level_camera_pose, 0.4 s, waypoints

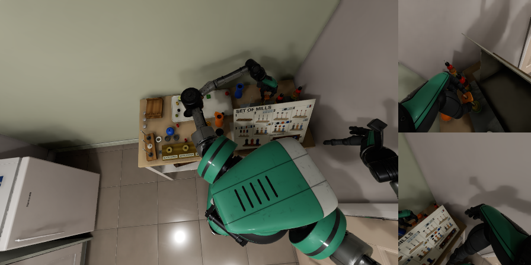R 432 631 216, -32 84 44, 90 13 42, 96, tips 15 -12 123, 21 106 124, 4 106 125, -13 107 122, -28 104 102. L 295 898 554, 0 98 -21, -100 0 -4, 12, tips 15 -28 124, 15 -65 125, 6 -45 63, -10 -43 56, -22 -41 51. Base. Camera 1070, -9 93 36, 100 9 0
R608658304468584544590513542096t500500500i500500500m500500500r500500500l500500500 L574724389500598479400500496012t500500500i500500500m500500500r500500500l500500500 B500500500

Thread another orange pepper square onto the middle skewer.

L574731389500597477400500496000t500492498i501509498m500500501
